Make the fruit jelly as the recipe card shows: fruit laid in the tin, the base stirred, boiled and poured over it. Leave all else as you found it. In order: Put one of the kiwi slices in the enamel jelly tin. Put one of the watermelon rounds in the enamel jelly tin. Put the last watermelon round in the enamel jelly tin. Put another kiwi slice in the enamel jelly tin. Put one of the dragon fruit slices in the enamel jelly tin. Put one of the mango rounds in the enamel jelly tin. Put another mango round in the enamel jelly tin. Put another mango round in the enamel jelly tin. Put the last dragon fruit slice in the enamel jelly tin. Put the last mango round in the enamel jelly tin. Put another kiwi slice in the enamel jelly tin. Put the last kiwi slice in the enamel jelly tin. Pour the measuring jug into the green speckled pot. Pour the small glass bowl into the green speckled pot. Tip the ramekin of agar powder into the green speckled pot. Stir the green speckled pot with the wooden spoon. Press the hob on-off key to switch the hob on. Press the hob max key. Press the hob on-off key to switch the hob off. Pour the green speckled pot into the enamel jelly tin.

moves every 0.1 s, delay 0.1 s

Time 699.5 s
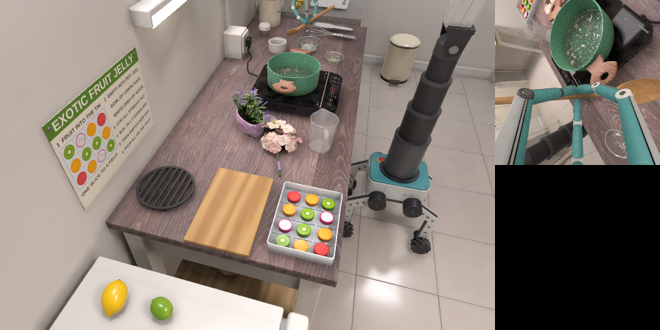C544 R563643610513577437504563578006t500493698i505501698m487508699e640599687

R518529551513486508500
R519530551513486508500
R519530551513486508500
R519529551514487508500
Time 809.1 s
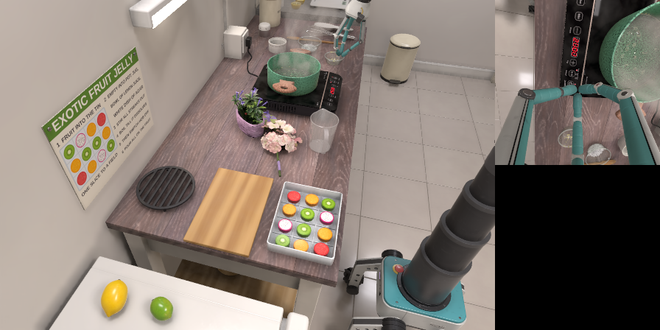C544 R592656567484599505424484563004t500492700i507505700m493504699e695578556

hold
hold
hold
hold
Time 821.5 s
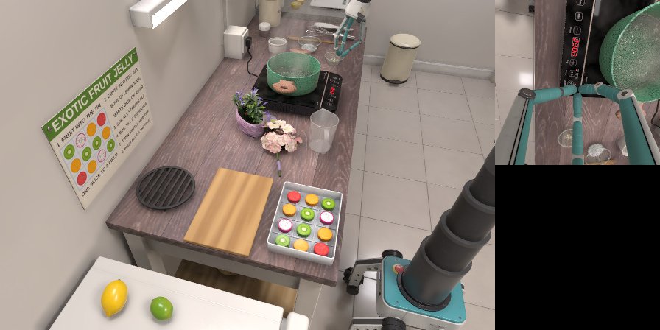C544 R592656567484599505424484563004t500492700i507505700m493504699e695578556

hold
hold
hold
hold
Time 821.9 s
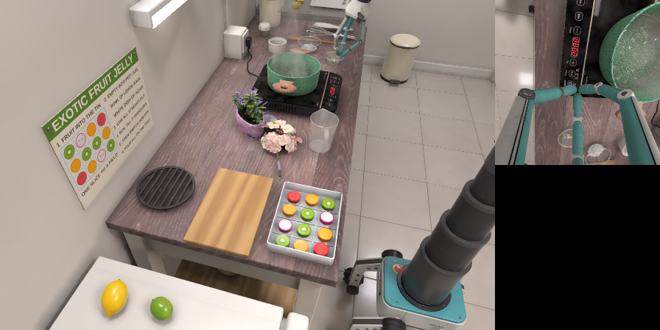C544 R592656567484599505424484563004t500492700i507505700m493504699e695578556

hold
hold
hold
hold
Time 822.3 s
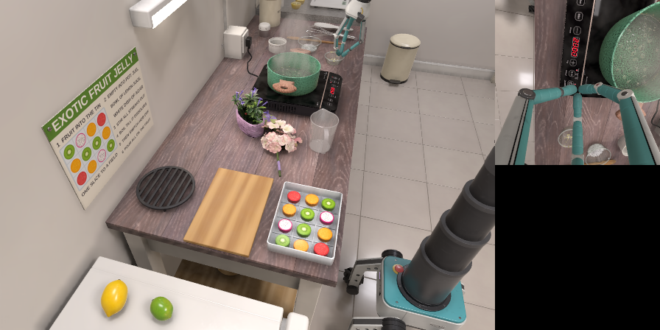C544 R592656567484599505424484563004t500492700i507505700m493504699e695578556

hold
hold
hold
hold
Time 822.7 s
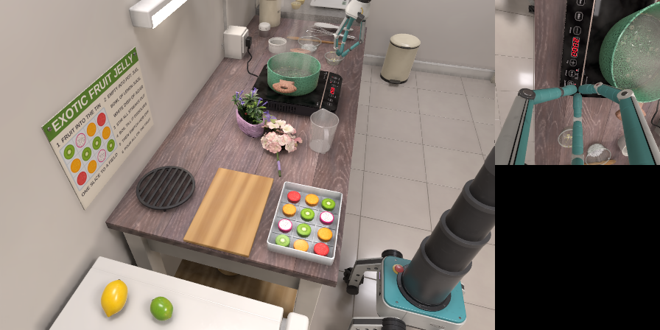C544 R592656567484599505424484563004t500492700i507505700m493504699e695578556

hold
hold
hold
hold
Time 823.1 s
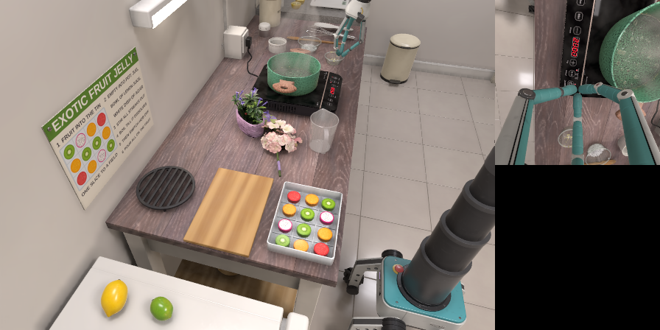C544 R592656567484599505424484563004t500492700i507505700m493504699e695578556

hold
hold
hold
hold
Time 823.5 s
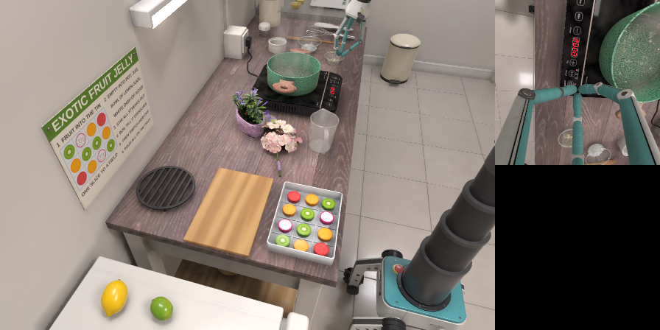C544 R592656567484599505424484563004t500492700i507505700m493504699e695578556

hold
hold
hold
hold
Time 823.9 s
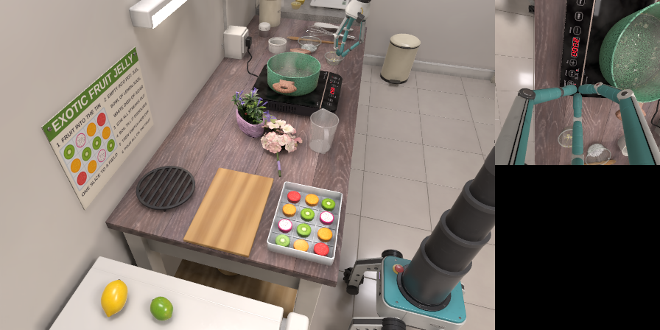C544 R592656567484599505424484563004t500492700i507505700m493504699e695578556

hold
hold
hold
hold
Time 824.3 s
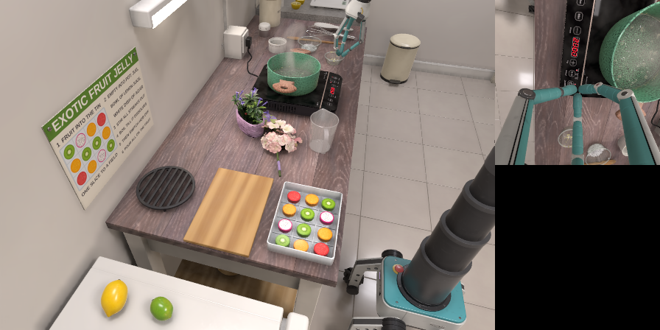C544 R592656567484599505424484563004t500492700i507505700m493504699e695578556

hold
hold
hold
hold
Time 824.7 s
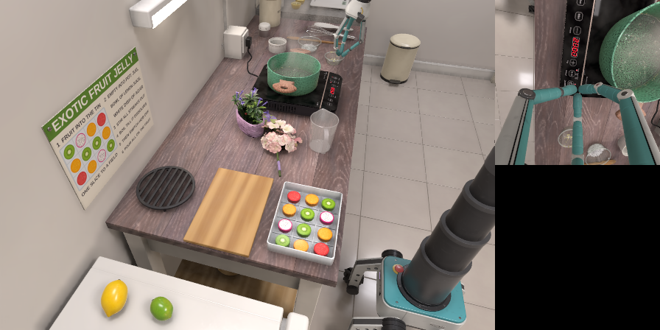C544 R592656567484599505424484563004t500492700i507505700m493504699e695578556

hold
hold
hold
hold
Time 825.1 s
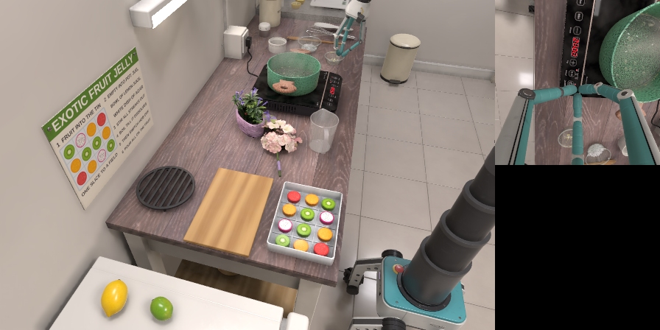C544 R592656567484599505424484563004t500492700i507505700m493504699e695578556

hold
hold
hold
hold
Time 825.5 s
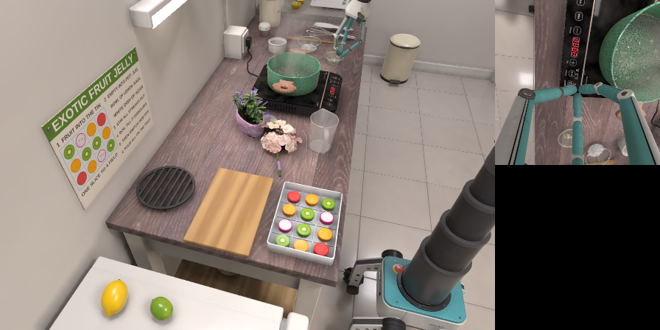C544 R592656567484599505424484563004t500492700i507505700m493504699e695578556

hold
hold
hold
hold
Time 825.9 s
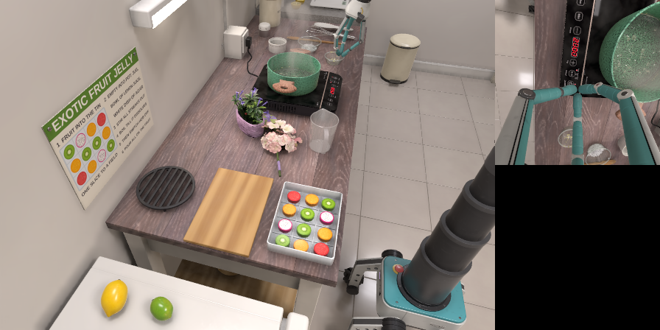C544 R592656567484599505424484563004t500492700i507505700m493504699e695578556

hold
hold
hold
hold
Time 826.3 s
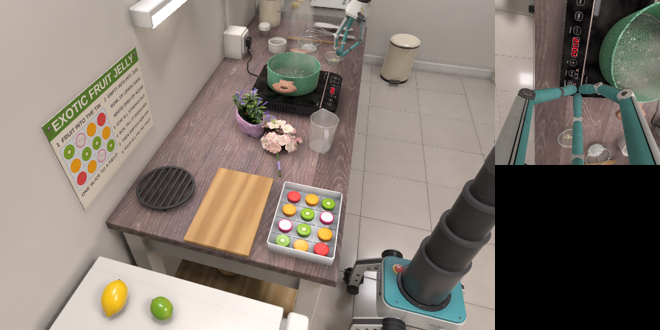C544 R592656567484599505424484563004t500492700i507505700m493504699e695578556

hold
hold
hold
hold
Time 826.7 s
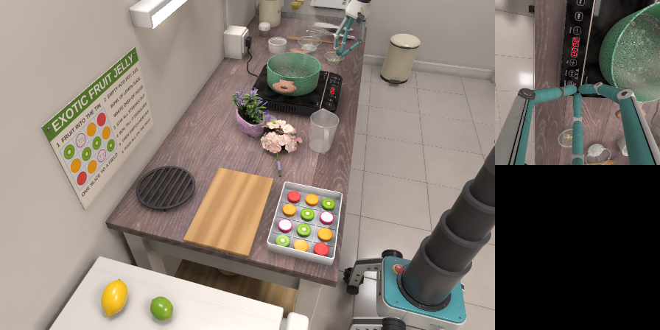C544 R592656567484599505424484563004t500492700i507505700m493504699e695578556

hold
hold
hold
hold
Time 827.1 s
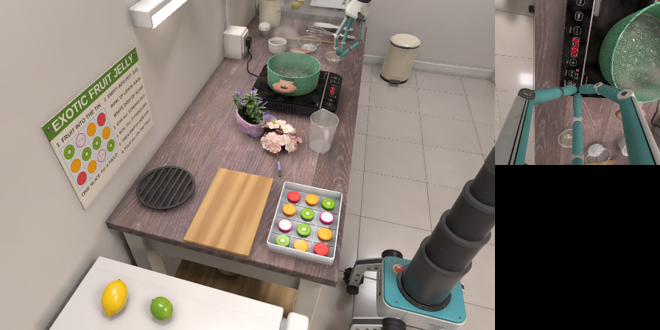C544 R592656567484599505424484563004t500492700i507505700m493504699e695578556

hold
hold
hold
hold
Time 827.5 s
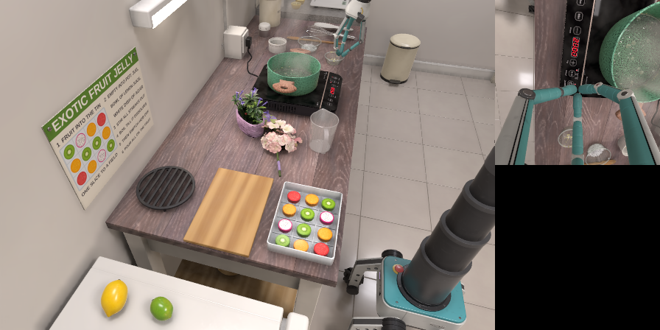C544 R592656567484599505424484563004t500492700i507505700m493504699e695578556

hold
hold
hold
hold
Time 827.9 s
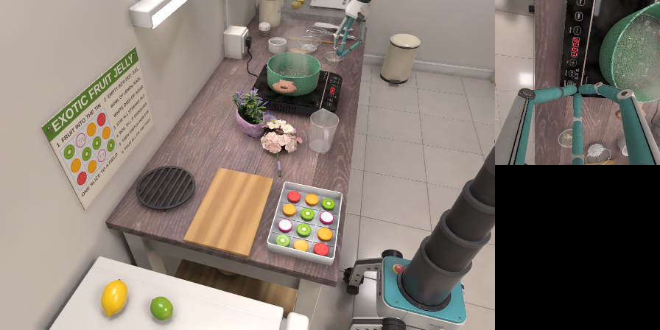C544 R592656567484599505424484563004t500492700i507505700m493504699e695578556

hold
hold
hold
hold
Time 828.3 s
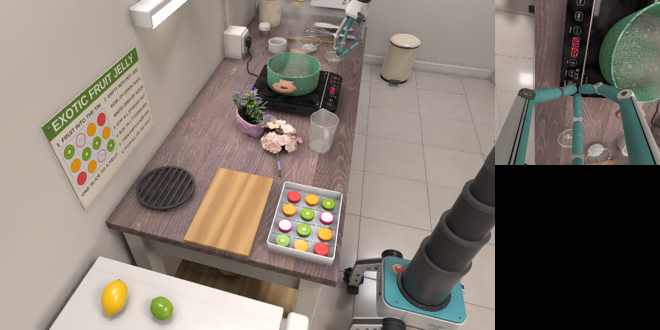C544 R592656567484599505424484563004t500492700i507505700m493504699e695578556

hold
hold
hold
hold
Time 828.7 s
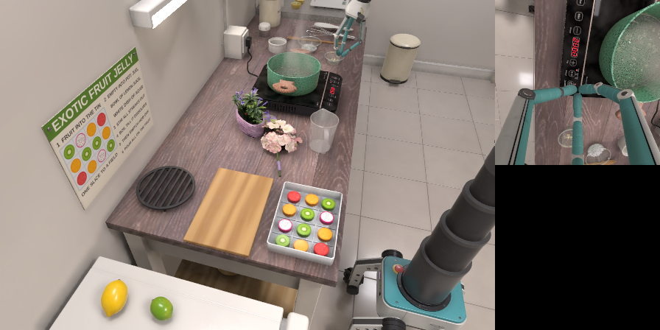C544 R592656567484599505424484563004t500492700i507505700m493504699e695578556

R501501500
R503514504
R504530510
R506547516
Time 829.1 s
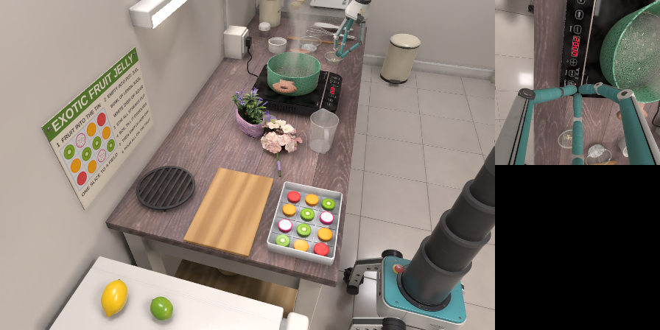C544 R592661568484599505424484563004t500492700i507505700m493504699e695578556

R506556519
R504557516
R501550510
R499532504
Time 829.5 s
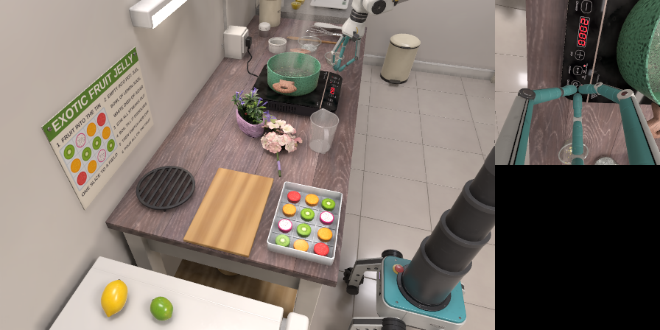C544 R593680574484599505424485563004t500492700i507505700m493504699e692583557

hold
hold
hold
hold
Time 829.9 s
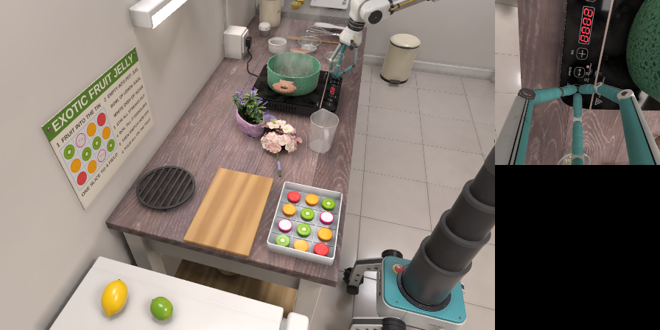C544 R593684575484599505424484563004t500492700i507505700m493504699e692584557

hold
hold
R501498499
hold
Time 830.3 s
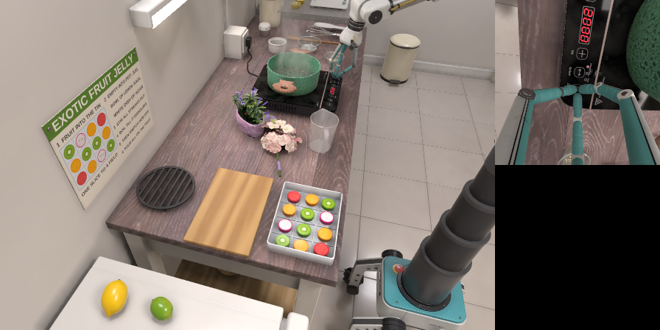C544 R593684575484599505424484563004t500492700i507505700m493504699e692584557

hold
hold
hold
hold
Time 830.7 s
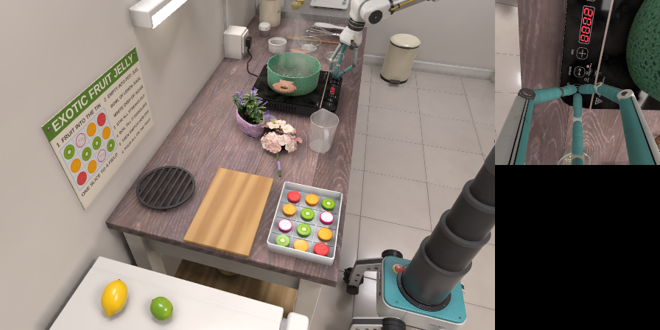C544 R593684575484599505424484563004t500492700i507505700m493504699e692584557

hold
hold
R500500498
R500501498
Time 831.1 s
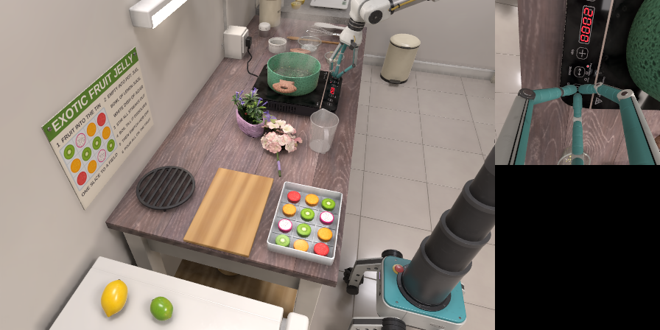C544 R593684575484599505424484563004t500492700i507505700m493504699e692584557

R500502498
R500502499
R500503499
R500503499
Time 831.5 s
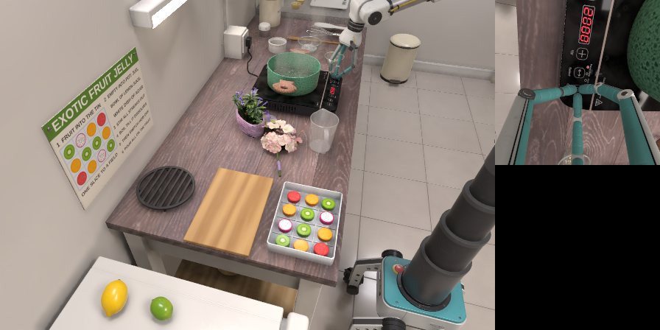C544 R593685575484599505424484563004t500492700i507505700m493504699e691584557

R500504499
R500499499t500499500
R501499499i500499500
hold
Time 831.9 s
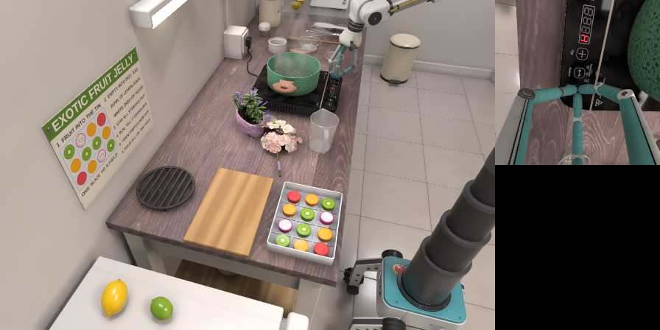C544 R593685575484599505424484563004t500492700i507504700m493504699e691585557

hold
hold
hold
R501486495
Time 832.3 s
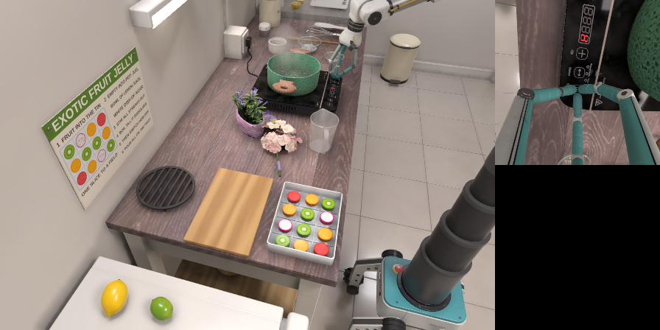C544 R593685575484599505424484563004t500492700i507504700m493504699e691584557

R501473491
R499458486
R499453481
R497452480
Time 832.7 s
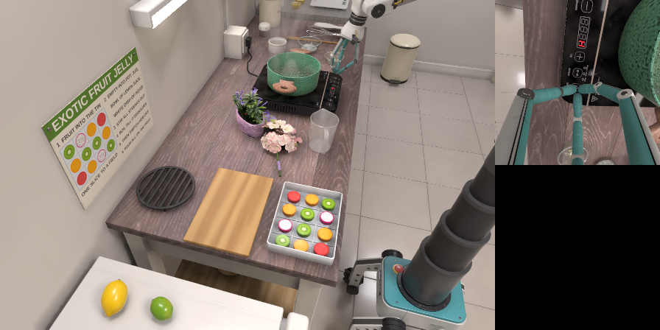C544 R593674572484599506424484563004t500491700i507504700m493504699e694581556

R498458482
R498472488
R500486493
hold
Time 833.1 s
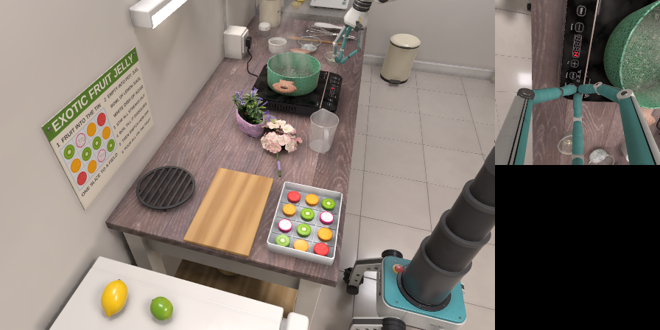C544 R592663567484599506424484563004t500491700i507504700m493504699e695579556

hold
hold
hold
hold
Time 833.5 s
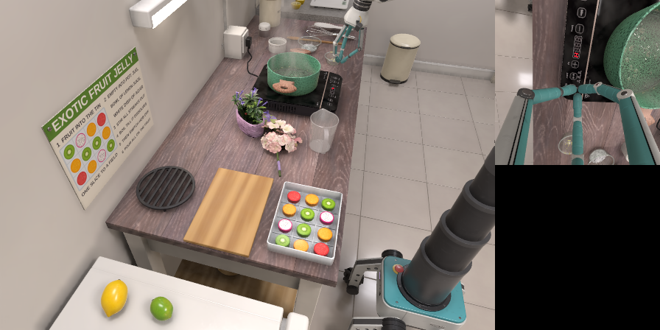C544 R592663567484599505424484563004t500491700i507504700m493504699e695579556

hold
hold
hold
hold
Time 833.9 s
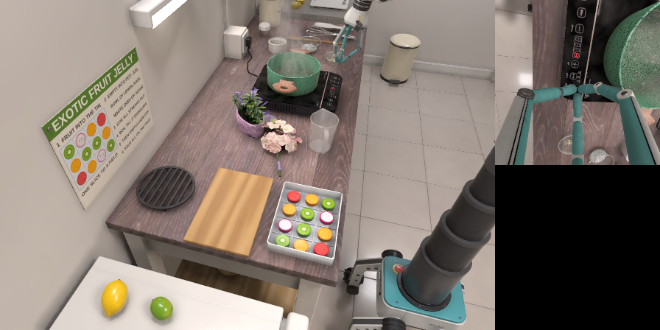C544 R592663567484599505424484563004t500491700i507504700m493504699e695579556

hold
hold
hold
hold
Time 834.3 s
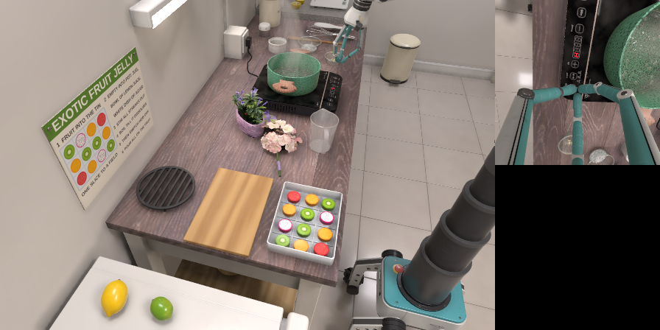C544 R592663567484599505424484563004t500491700i507504700m493504699e695579556

hold
hold
hold
hold
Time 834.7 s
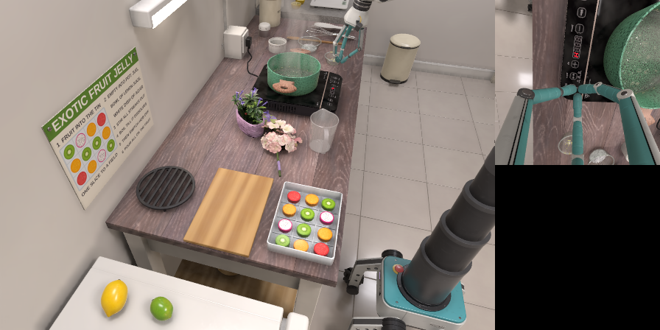C544 R592663567484599505424484563004t500491700i507504700m493504699e695579556

hold
hold
hold
hold
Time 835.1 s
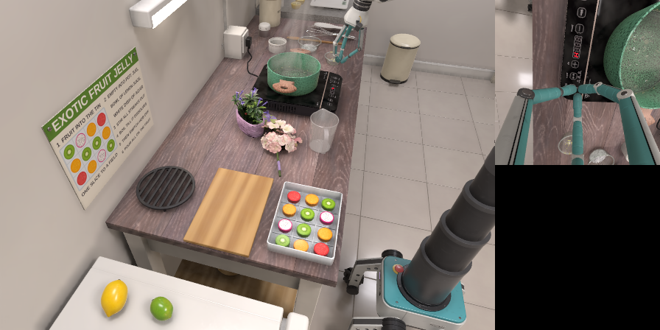C544 R592663567484599505424484563004t500491700i507504700m493504699e695579556

hold
hold
R487495493501494500500t500497500i503502500m497502500
R473491487502488499500t500491500i508505500m492505500
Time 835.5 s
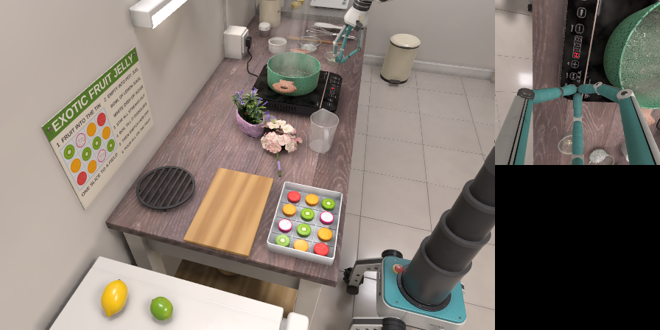C544 R591663567484599505423484561005t500491700i508504700m492505699e694579557

R456488479503481499500t500486500i513508500m487507500
R448487476504478499500t500483500i515509500m485508500
R448487475504478500500
R455488478504481500500
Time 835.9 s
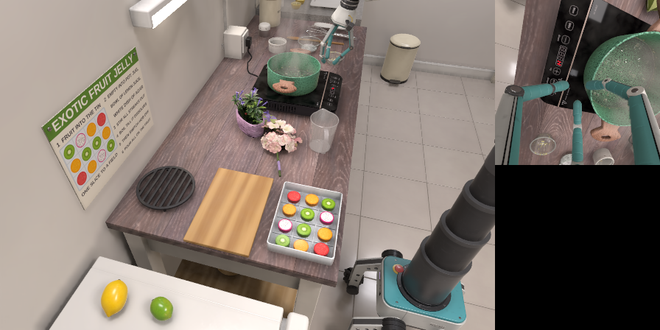C544 R575659560484599505410483540042t500472700i523513700m477513699e678588557

R471491485503487500500
hold
hold
hold
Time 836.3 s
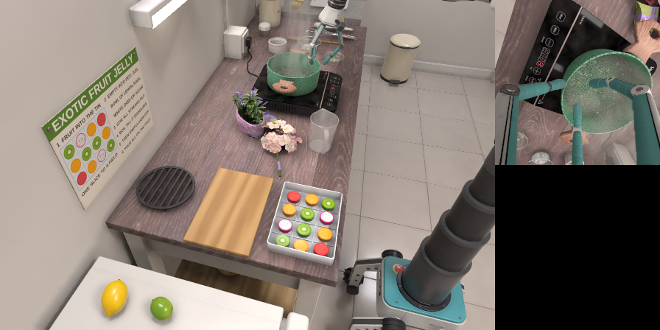C544 R567657556483598506406482529045t500471700i525514700m475514699e671591556

R501499499
hold
hold
hold
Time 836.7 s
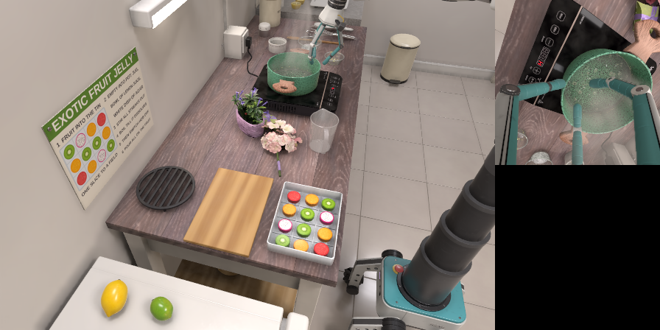C544 R567657556483598506406482529045t500471700i525514700m475514699e671591556

hold
hold
hold
hold
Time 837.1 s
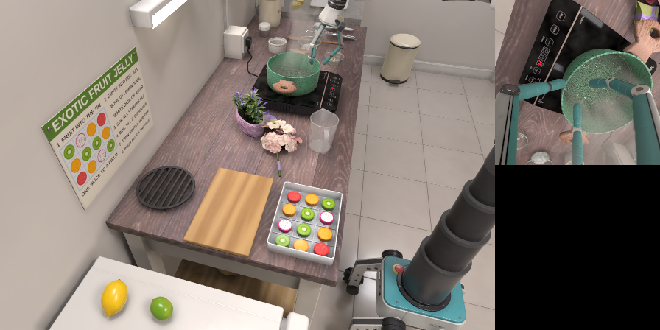C544 R567657556483598506406482529045t500471700i525514700m475514699e671591556

hold
hold
hold
hold
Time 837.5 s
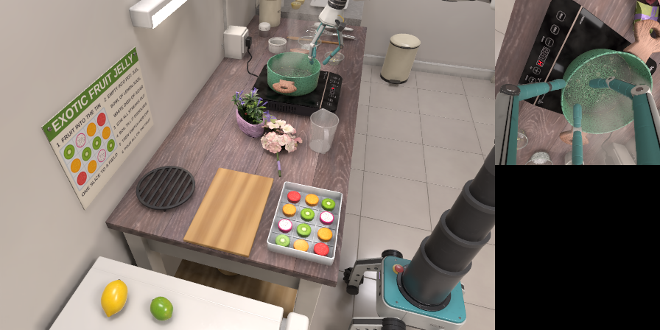C544 R567657556483598506406482529045t500471700i525514700m475514699e671591556

hold
hold
hold
hold
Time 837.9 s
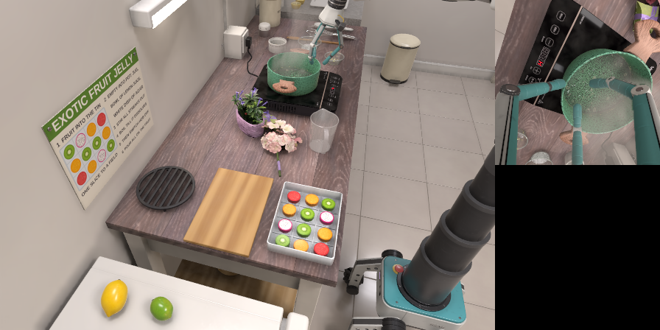C544 R567657556483598506406482529045t500471700i525514700m475514699e671591556

hold
hold
hold
hold
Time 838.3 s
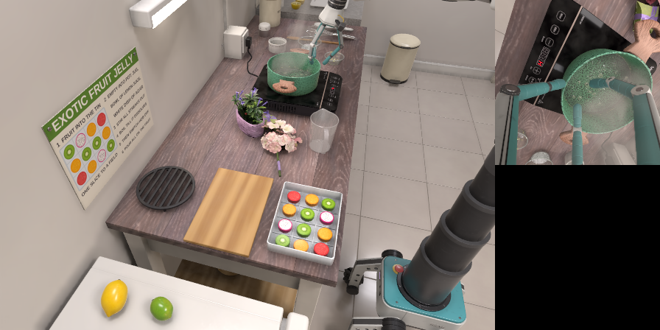C544 R567657556483598506406482529045t500471700i525514700m475514699e671591556

hold
hold
hold
hold
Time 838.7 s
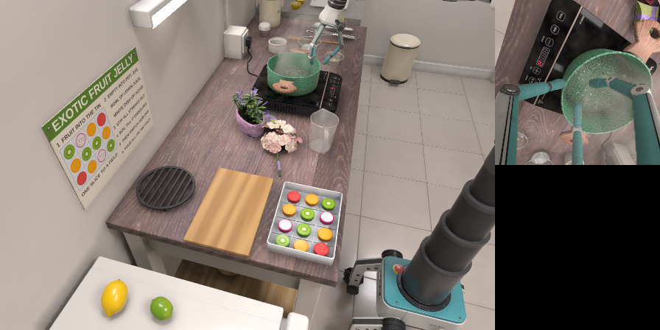C544 R567657556483598506406482529045t500471700i525514700m475514699e671591556

hold
hold
hold
hold
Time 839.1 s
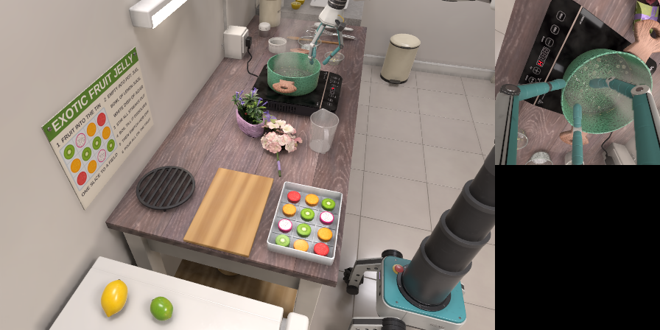C544 R567657556483598506406482529045t500471700i525514700m475514699e671591556

R502510499e502500500
R502522499e503502500
R502538499
R502546498
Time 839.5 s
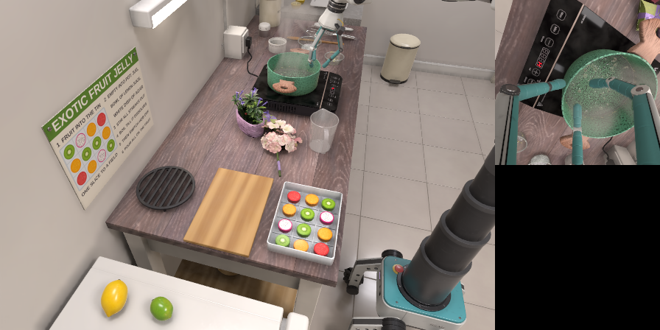C544 R567664556483598506406482529045t500471700i525514700m475514699e671591556

R502545498
R503537498
R503522498
hold
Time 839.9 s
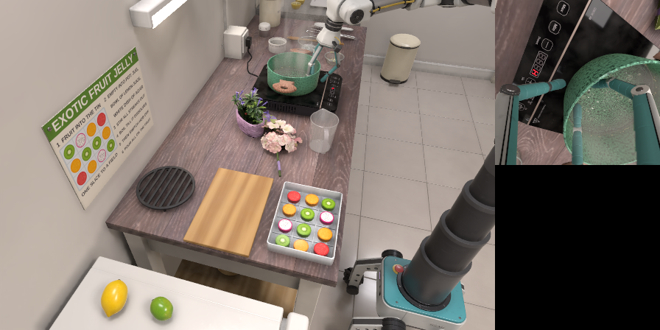C544 R568678556483598506406483529045t500471700i525514700m475514699e671596555

R501501498
hold
hold
hold
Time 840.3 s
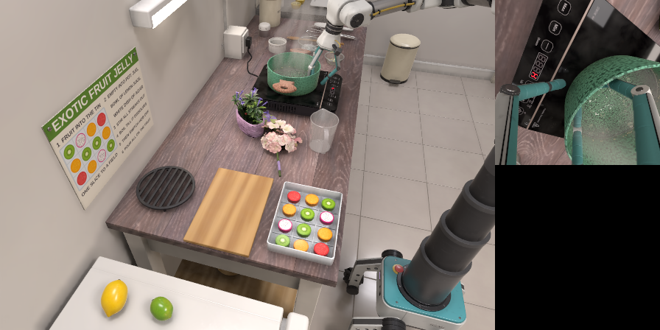C544 R568679556483598506406482529045t500471700i525514700m475514699e671596555

hold
hold
hold
Rt500506500i495497500m504498500
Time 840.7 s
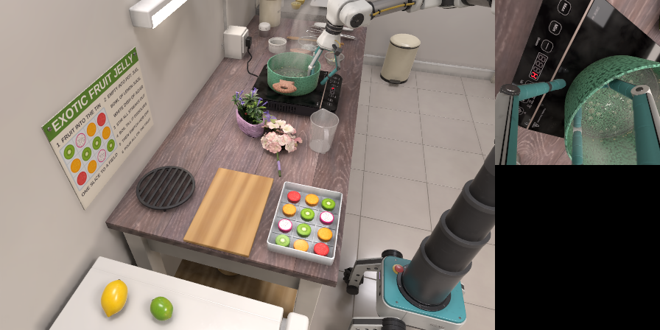C544 R568679556483598506406482529045t500471700i525514700m475514699e671596555

R502498498
Rt500506500m504498500
R503499498t500506500i495498500m504498500
R502499498t500506500i495498500m504498500
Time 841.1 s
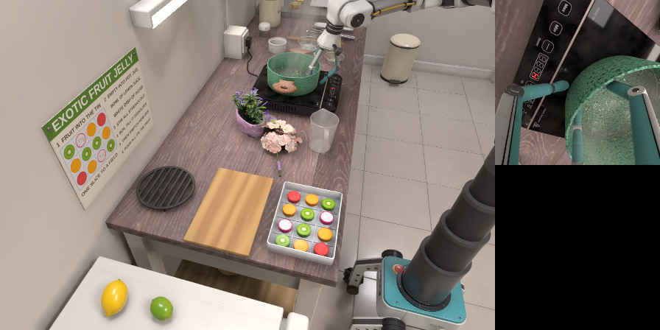C544 R568679556483598506406482529033t500478700i520511700m480512699e672596555

Rt500506500i495497500m504498500
Rt500506500i496497500m504498500
Rt500505500i496497500m504498500
Rt500506500i495497500m504498500
